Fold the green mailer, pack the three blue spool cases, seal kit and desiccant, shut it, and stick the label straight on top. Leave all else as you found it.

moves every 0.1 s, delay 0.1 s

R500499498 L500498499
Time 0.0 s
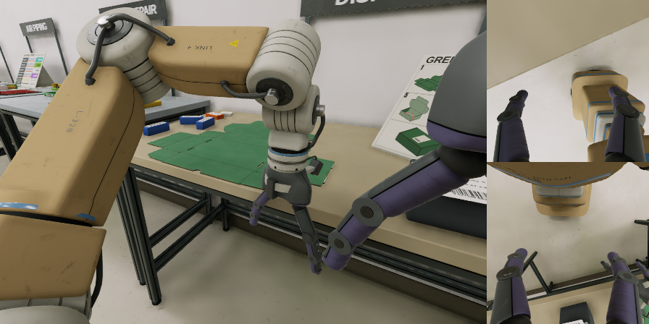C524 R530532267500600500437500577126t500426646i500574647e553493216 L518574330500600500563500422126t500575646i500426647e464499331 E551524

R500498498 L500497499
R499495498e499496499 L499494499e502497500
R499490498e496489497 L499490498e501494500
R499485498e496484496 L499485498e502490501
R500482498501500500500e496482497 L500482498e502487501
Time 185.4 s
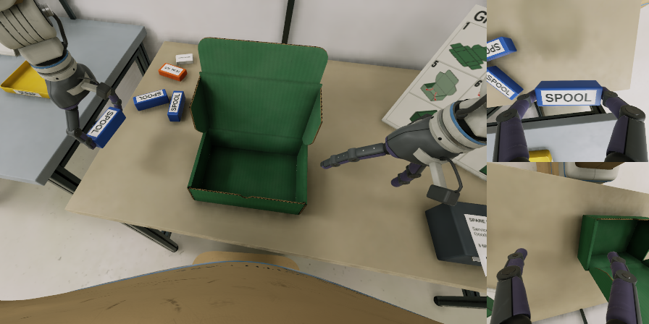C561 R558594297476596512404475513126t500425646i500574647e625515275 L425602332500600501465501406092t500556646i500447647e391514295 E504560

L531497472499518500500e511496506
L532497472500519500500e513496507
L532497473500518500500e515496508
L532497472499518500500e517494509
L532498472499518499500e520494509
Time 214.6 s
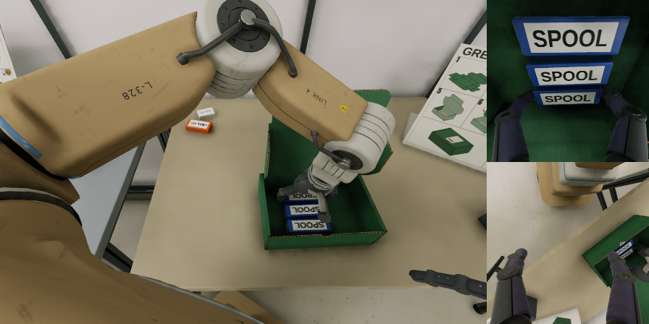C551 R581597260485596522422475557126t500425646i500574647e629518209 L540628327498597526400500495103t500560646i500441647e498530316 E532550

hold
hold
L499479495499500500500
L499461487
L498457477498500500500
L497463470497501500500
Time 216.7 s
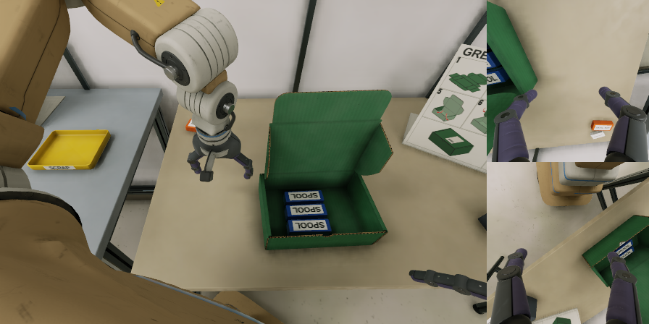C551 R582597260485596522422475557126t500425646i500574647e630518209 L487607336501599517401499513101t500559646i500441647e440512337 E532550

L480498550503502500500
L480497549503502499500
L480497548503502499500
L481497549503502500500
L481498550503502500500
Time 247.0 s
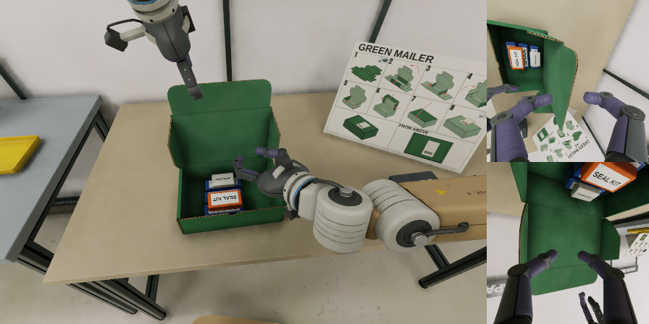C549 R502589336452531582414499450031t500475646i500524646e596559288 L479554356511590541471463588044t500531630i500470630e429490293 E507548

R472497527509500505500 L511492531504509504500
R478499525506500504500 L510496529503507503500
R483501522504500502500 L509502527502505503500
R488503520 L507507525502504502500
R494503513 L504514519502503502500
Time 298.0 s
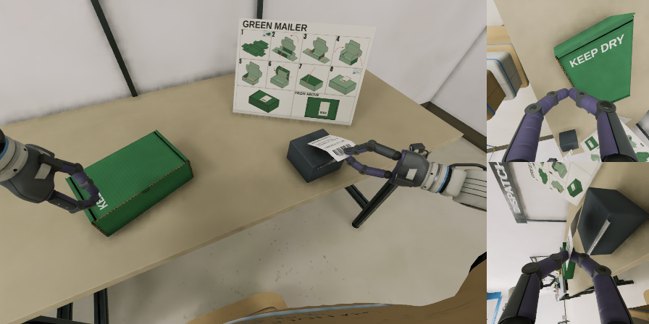C551 R565598338419518555515598490000t500495645i500505646e625581243 L428596308518596524464484592000t500508646i500495646e384507252 E481550

hold
hold
hold
R500498499e505493501
Re513481502
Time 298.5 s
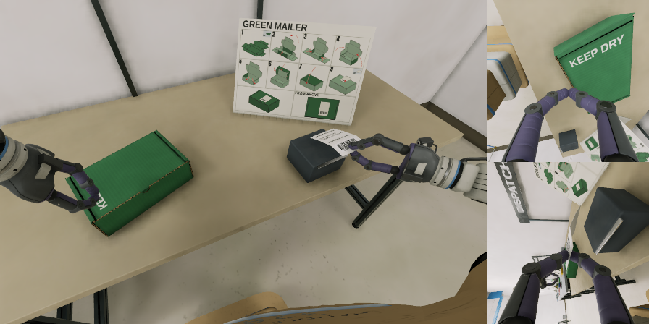C551 R565596338419517555514598490000t500495645i500505646e626579242 L428596308518596524464484592000t500508646i500495646e384507252 E481550

Re517474503
Re517471505
Re515471508
Re514471510
Re513471512
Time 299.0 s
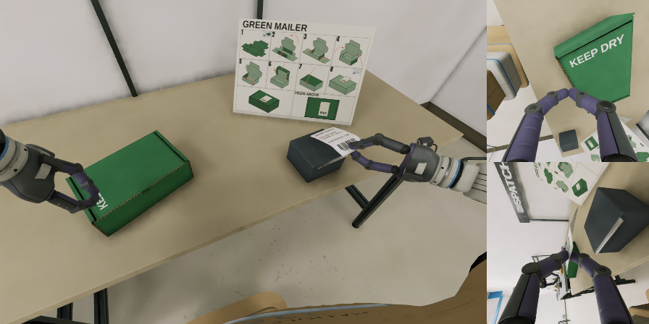C551 R565596338418518555515598490000t500495645i500505646e635564245 L428596308518596524464484592000t500508646i500495646e384507252 E481550

Re511471515
Re509472516 Lt500498499
Re507474518
Re505477519
Re503479521
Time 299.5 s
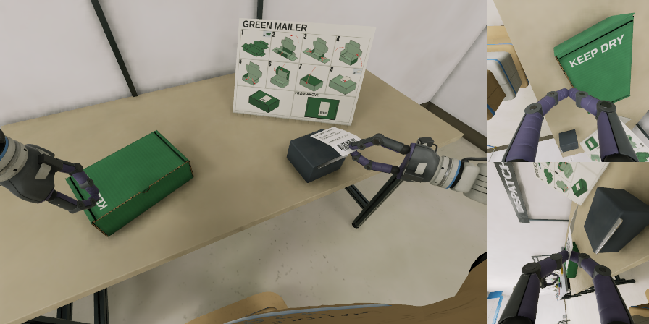C551 R565596338418518555515598490000t500495645i500505646e639550254 L428596308518596524464484592000t500508646i500495646e384507252 E481550

Re502481520
Re500484520
Re500485519
Re499488518
Re498490518
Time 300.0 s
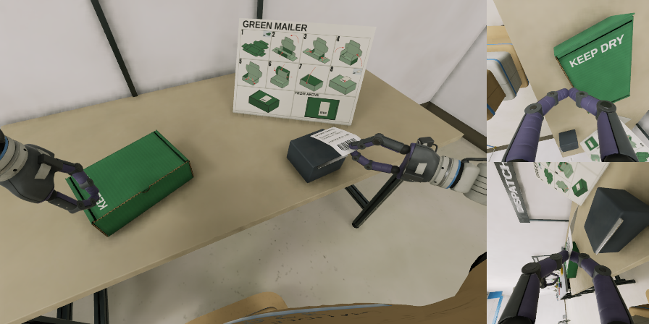C551 R565596338418518555514598490000t500495645i500505646e640541263 L428596308518596524464484592000t500508646i500495646e384507252 E481550

Re498491517
Re497493515
Re497494513 Le500500501
Re497495513 Le500501500
Re497496511
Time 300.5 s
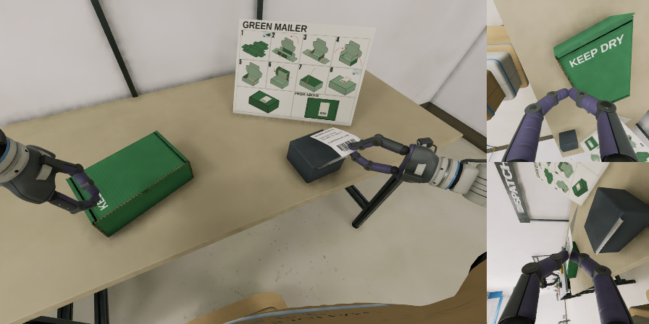C551 R565596338418517555514598490000t500495645i500505646e638537270 L428597308518596524464484592000t500508646i500495646e384507252 E481550

Re497496510 Le501499501
Re497497510 Le502500501
hold
Re497497508 Le501501501
R483497499500499499500 L491500504502497498500
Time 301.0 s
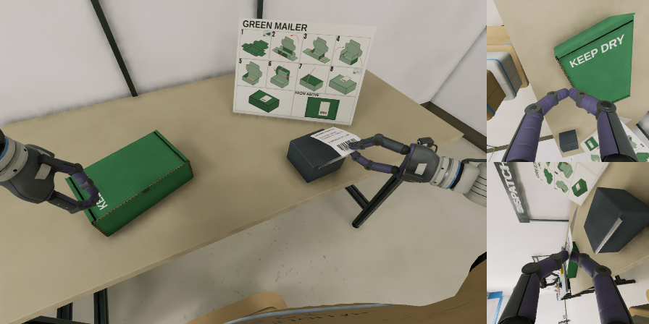C551 R565596338418517555514599490000t500495645i500505646e637534274 L428596308518596524464484592000t500508646i500495646e384507251 E481550

R461499497498497499500 L479502512505492495500
R446497497497496499500 L471503517507489492500
R443497497496496498500 L470504518507488492500
R444497497496496498500 L471504519508488492500
R445497496496496498500 L472504519508488492500
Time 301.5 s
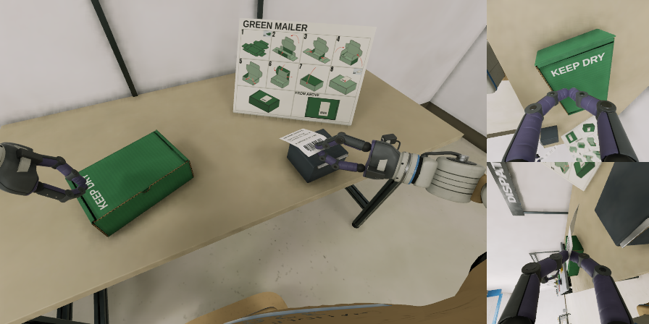C551 R540595337416522549517598486000t500495645i500505646e635543281 L416598317524590537446480582000t500508646i500495646e376515245 E481550

R446497496496496498500 L472503518507488493500
R444497497496496498500 L471503517507488493500
R445497497496496498500 L480502511506492495500
R445496497496496499500 L491500504503496498500
R447497497496497499500
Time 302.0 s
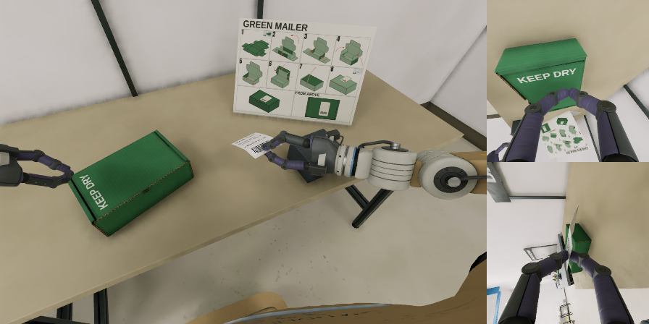C551 R510595336413527541520596480000t500495645i500505646e625560295 L405600325526583550432479570000t500508646i500495646e371522240 E481550

R446497497496497498500
R446497498497496498500 L500499499
R445497497497496498500e451514532
R446497497496496498500
R447497497496496498500
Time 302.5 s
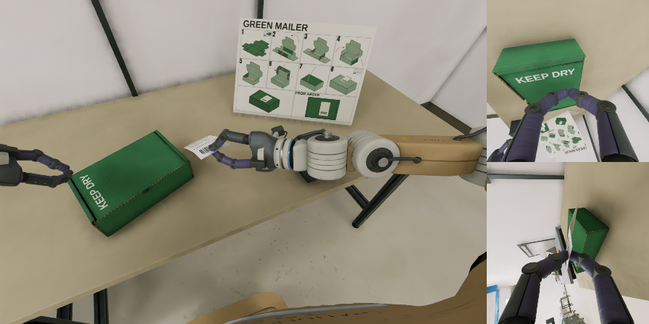C551 R481594335411532533524594476000t500495645i500505646e601570311 L404600325525583550431479570000t500508646i500495646e371522240 E481550

R446498497496496499500
R447498497497497499500
R446497497496497498500
R446497497496496498500
R446497498496496499500
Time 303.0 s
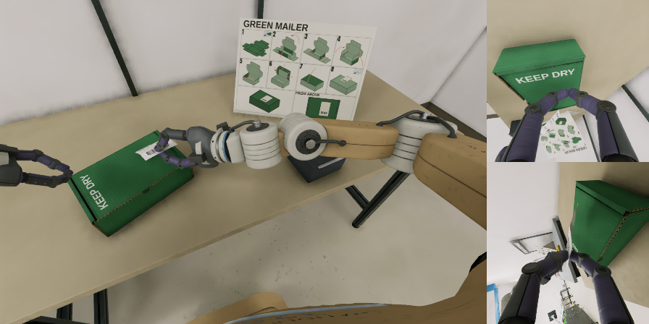C551 R451593334410536524529591471000t500495645i500505646e571571319 L405600325525583550431479570000t500508646i500495646e371522240 E481550

R448498498497497499500
R463498498498498499500
R486499498499499499500
hold
hold
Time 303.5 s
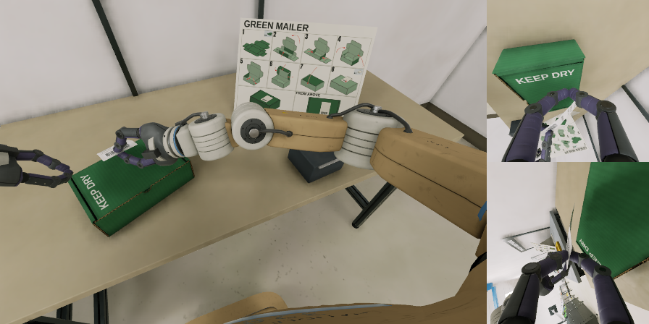C551 R436593333410538520531590469000t500495645i500505646e556569319 L405600325525583550431479570000t500508646i500495646e372522240 E481550

hold
hold
hold
L503498499
hold
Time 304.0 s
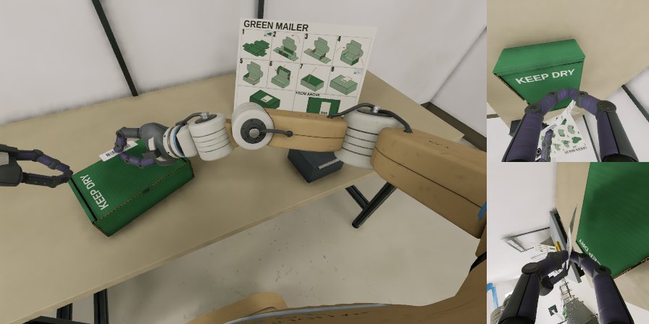C551 R435593333410538520531590469000t500495645i500505646e556569319 L405600325525583550431479570000t500508646i500495646e372522240 E481550

hold
hold
E504499
E524496
E556490
E589484
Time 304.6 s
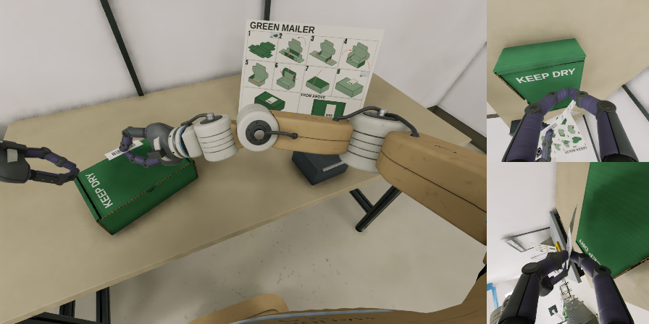C550 R444594338412538527528590467000t500495645i500505646e563570314 L413600332529583548437479575000t500508646i500495646e373522250 E486550

R501498499 E612480
E617479
Rt500521487i500469479 E603481
Rt500520488 E570487
Rt500519488
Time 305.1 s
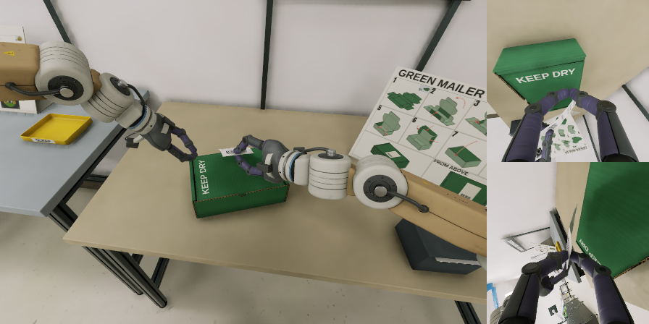C545 R509596351439538569507590457000t500495645i500505646e597571269 L479602362550583525485479597000t500508646i500495646e402524313 E517544

Ri500470479
Rt500518488i500471479
Ri500472479
Rt500517488i500473480
Ri500474481
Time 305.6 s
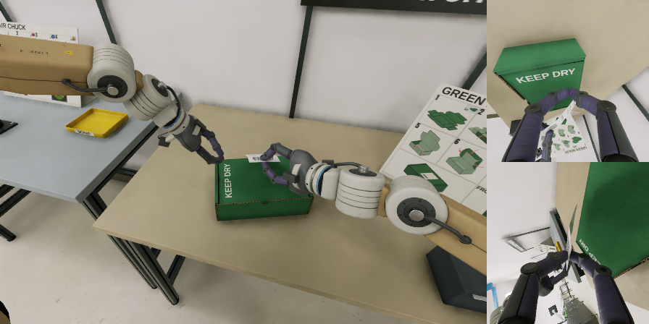C544 R515596351442538572505590456000t500495644i500505644e599572264 L486602363551583523491479597000t500508646i500495646e407524318 E520543

Ri500473481 L502498499
R501505499t500518490 L513502500
R502515499500499500500i500472482 L529507501
R502520497t500519490 L528506501
R502518495i500471482
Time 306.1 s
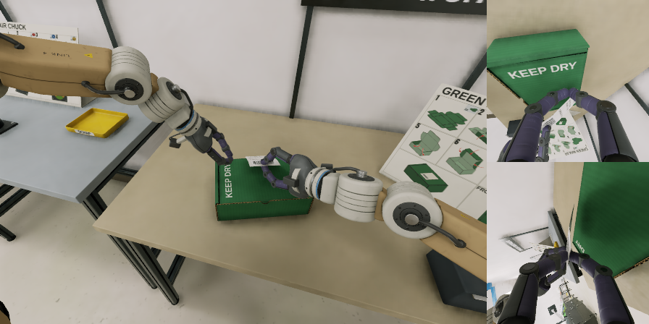C544 R515601351442538572505590456000t500494643i500505644e599574262 L495605364551583522491479597000t500508646i500495646e414525321 E520543

R501515491t500520489
R501513490i500470481 L499498498
R502513490t500520489
R502513490t500519489i500471481
R501509492t500520489i500469480
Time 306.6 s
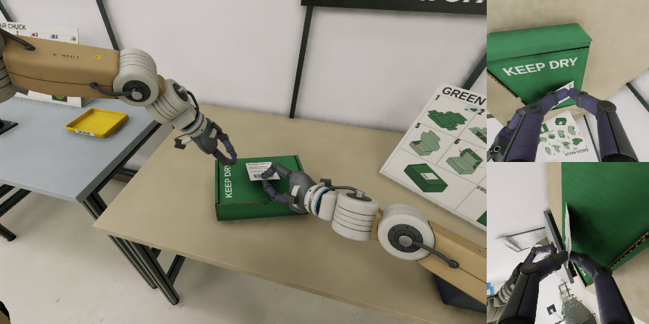C544 R516610346442538572505590456000t500495644i500505645e600579259 L495605364551583523491479597000t500508646i500495646e414525321 E520543

hold
R500499498
hold
L501498499
L514503500e517500505
L531509500
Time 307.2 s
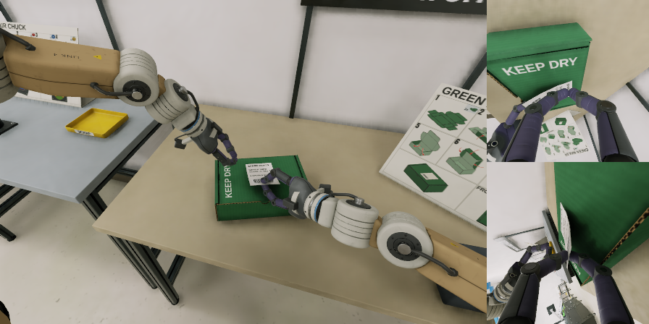C544 R516611346442538572505590456000t500495644i500505645e600580258 L497606364551583523491479597000t500508646i500495646e417525322 E520543

L537513501
L532513501
R500498498500499500500 L523513500
R500498498 L515513499
L508509499
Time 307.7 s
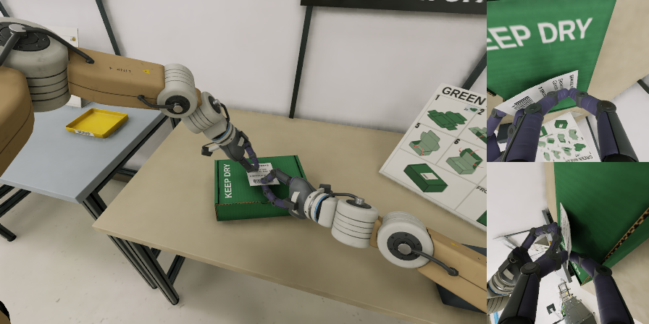C544 R516611345441538571505590456000t500495644i500505645e600580258 L512614365551583522491479597000t500508646i500495646e431531326 E520543

L503503499
Lt500498499
L499500499500500500500
hold
Lt500498499
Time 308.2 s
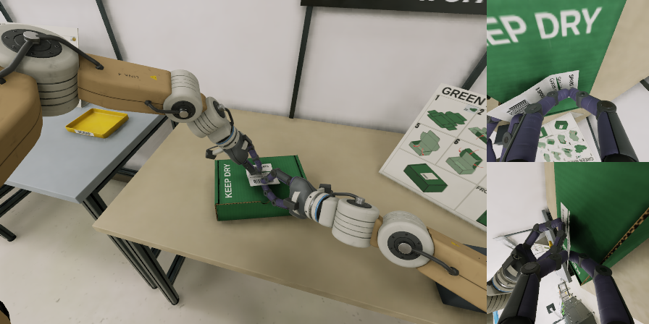C544 R516611346441538571505590456000t500495644i500505645e600580258 L513615365551583522491479597000t500509646i500496645e432532326 E520543

L500502499
L500504499
L499505499t500498499i500501500
L499506500
L499507500t500492496i500509496
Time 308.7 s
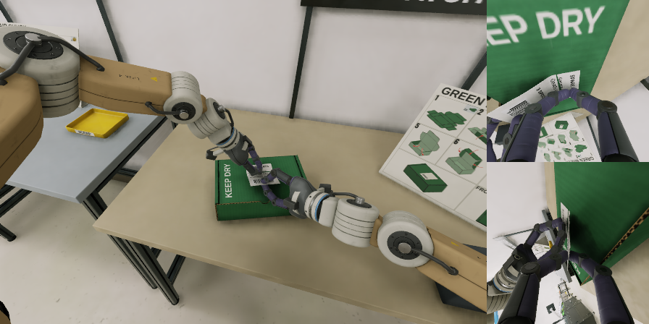C544 R516611346441538571505590456000t500495644i500505645e600580259 L513615365552582523491479597000t500510645i500497644e432532326 E520543

Lt500483491i500521488
L499507497t500476486i500530480
L499507493t500477487i500530481
L499507489
L499508486t500500501i500497503
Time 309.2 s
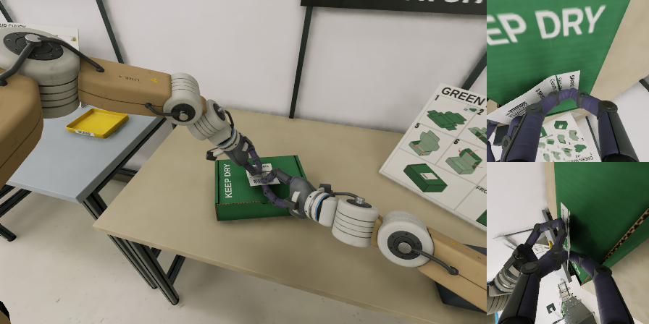C544 R516611346441538571505590456000t500495644i500505645e600580258 L513615365552582524490478597000t500509645i500499644e431532326 E520543

L499508486
L500508486t500498501
L500508488t500494500
Rt500521488 Lt500492499
Lt500489498i500496502
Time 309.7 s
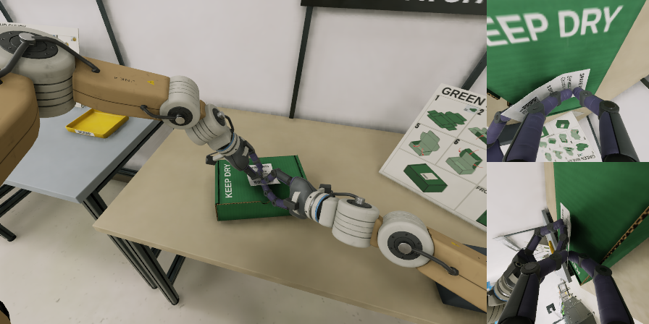C544 R516611346441538571505590456000t500495644i500505645e600580258 L513615362552582525490477597000t500517649i500500645e431532326 E520543

Lt500489497i500497501
Rt500519490i500471483 Lt500483492i500511494
R500498500t500509496i500486494 L500509493t500474487i500523486
R500497500t500499500i500501500 Lt500470483i500528480
R500496501t500497500i500502500
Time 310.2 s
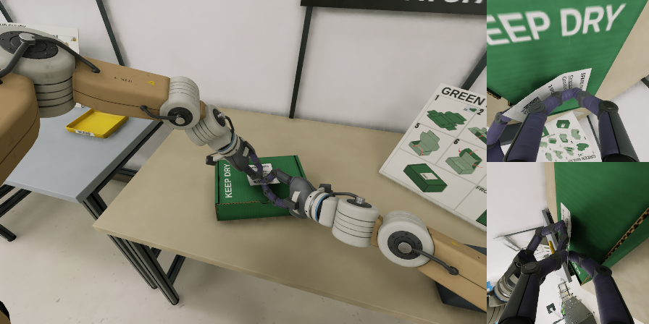C544 R516611346441538571505590456000t500494645i500506645e600580259 L513615361552582525490477597000t500513647i500503643e430532326 E520543

R500496501t500496500i500504500 Lt500472485i500525482
R500496500t500491500i500509500 Lt500472485
R500496500t500491501i500511501
R500495500i500511501
Ri500509501
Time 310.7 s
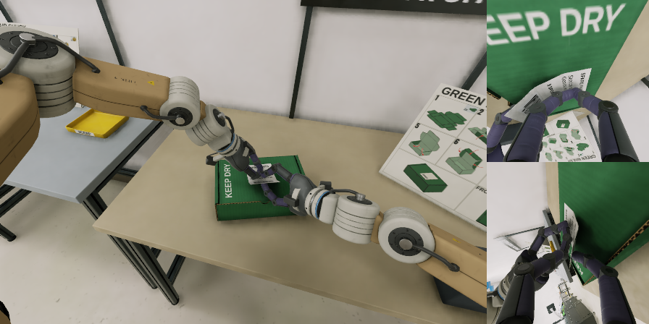C544 R516609347441538571505590456017t500483646i500517646e600579259 L513615361552582525490477597000t500513647i500503643e430532326 E520543

R500497499i500506501
hold
Li500524482
Ri500500501 Lt500473485
Ri500499501 Lt500474485i500523482
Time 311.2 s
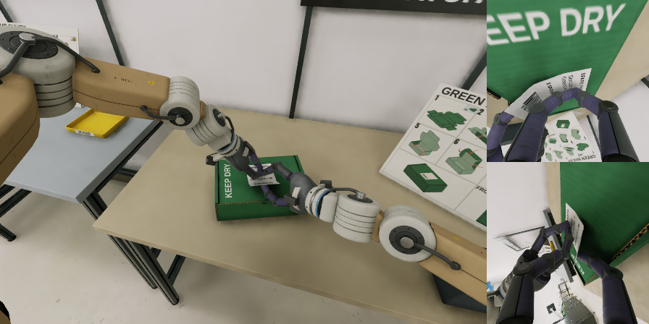C544 R516609347441538571505590456023t500483646i500522647e600578259 L513615361552582525490477597000t500513647i500504642e430532326 E520543

R500498498i500498501 Li500522482
R500498497i500497500 Lt500475485i500521483
R500499496 Lt500476485i500520483
R500499495i500498500 Lt500476486i500520484
R500499495i500498500 L498508494
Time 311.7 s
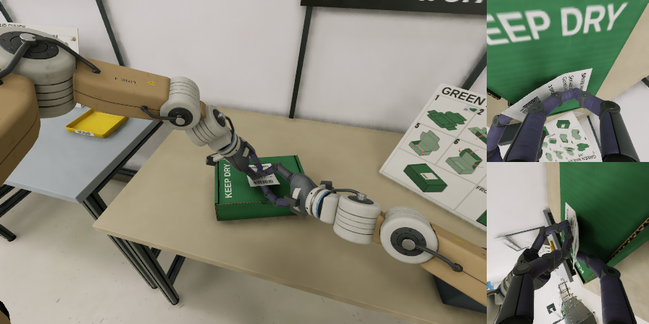C544 R516609346441538571505590456020t500483646i500520648e600579259 L513616361552582524490477597000t500513645i500504641e430532326 E520543

R500498494i500497499 Lt500475487i500521485
L498508494t500474487i500522485
Ri500496498
Li500523485
Ri500495498
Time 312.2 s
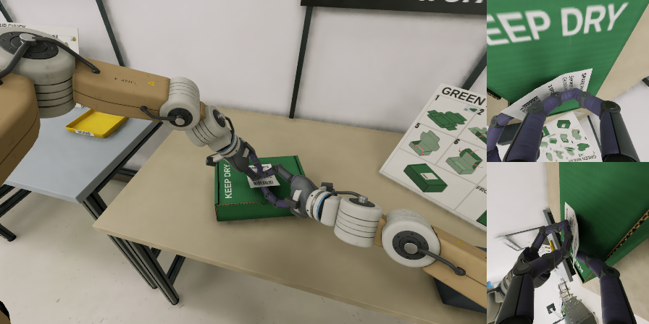C544 R516608345441538571505590456020t500483646i500519648e601579258 L513616361552582524490478597000t500512645i500503641e430532326 E520543

Lt500474487
R500499497i500496498 Li500524484
R500499495 Lt500473487
R501498494i500496498 Li500525484
R501498493
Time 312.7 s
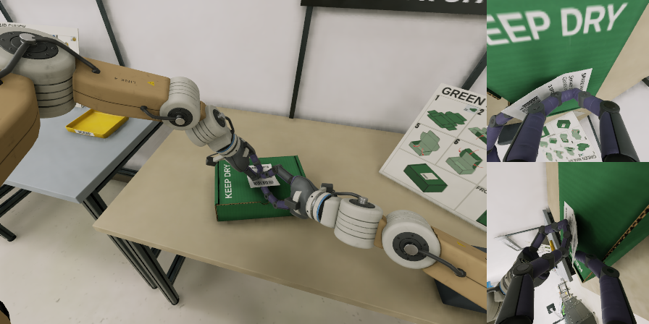C544 R516609344442538572505590456019t500483646i500518647e601579258 L513615361552582524490478597000t500512645i500503642e431532326 E520543

R501498492i500496497
R500498492
Ri500496497
R500498495 L498508498
hold
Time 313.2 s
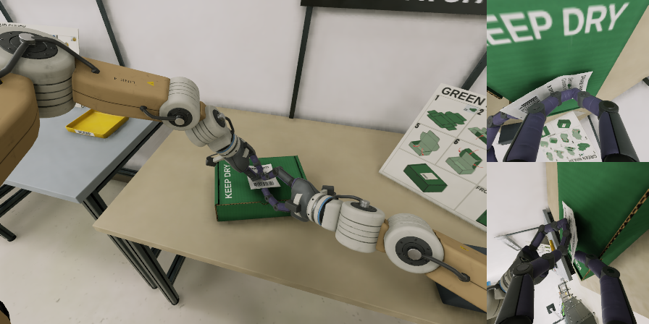C544 R516609343442538572505590457018t500483646i500517646e602580257 L513615360552582524490478597000t500511646i500502642e430532326 E520543

hold
R501498495
R501498494
R501498493
R501498492
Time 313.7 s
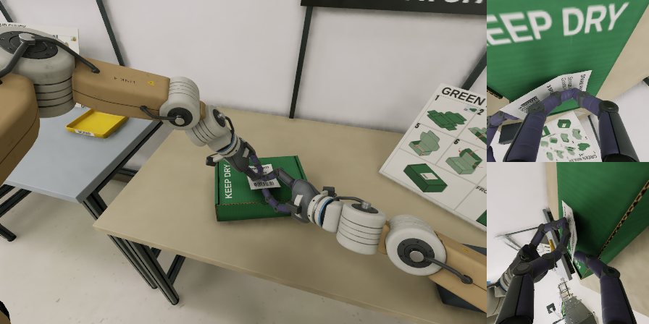C544 R516609342442538572505590456018t500483646i500517647e603580257 L514615360552582524491478597000t500511645i500502642e430532326 E520543

R501498491i500497498
R501499495i500502501
R500499498i500503502
hold
hold
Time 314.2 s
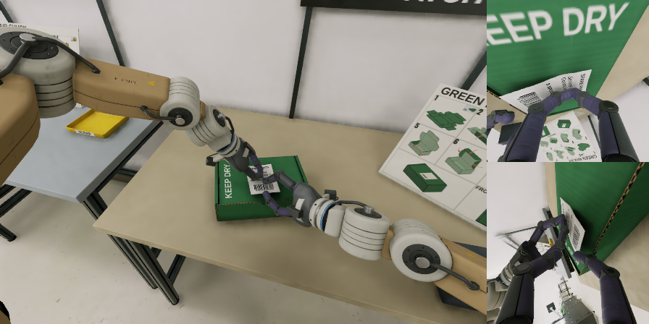C544 R516608340441538571505590456018t500483646i500517646e604580256 L513615361552582524490478597000t500511646i500502642e431532326 E520543

R501499499
Lt500477488i500523485
R501499499 Lt500483492i500514492
Lt500490496i500505498
Lt500497499i500496502
Lt500489495i500508495
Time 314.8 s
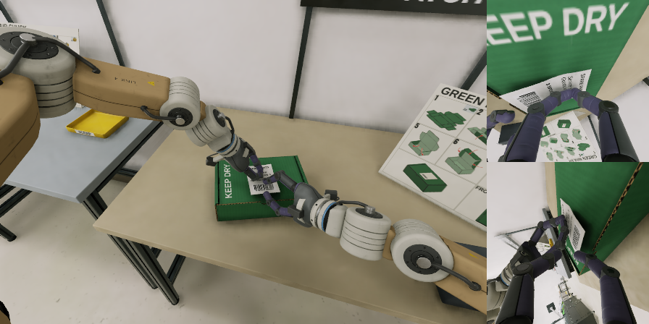C544 R517608340441538571505590456018t500483646i500517646e604580256 L513615361552582524490478597000t500511645i500500643e431532326 E520543

R502499499t500494500i500506500 Lt500482490i500520486
R510495493t500489500i500511500 Lt500477487i500526481
R520490487499500500500 Lt500477487
R531487489498500498500 Lt500477488i500526484
R538485495497500497500 Lt500476488
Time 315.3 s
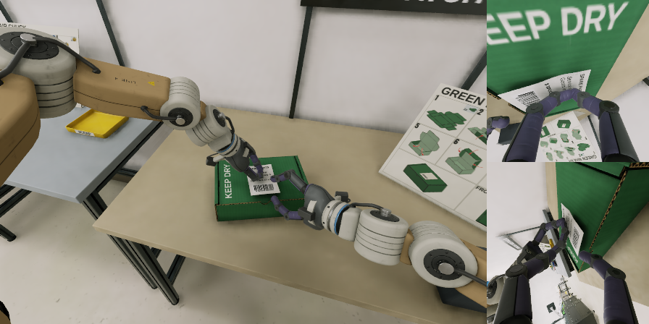C544 R525605336442540571506589455038t500472646i500527646e611577252 L513616361552582524490478597000t500510644i500501642e430532326 E520543

R544483500496500497500
R548482503495500497500 L498508497i500526483
R549482504495500496500
R546482504495499496500 Lt500482491i500518489
R530488503 Lt500489495i500510495
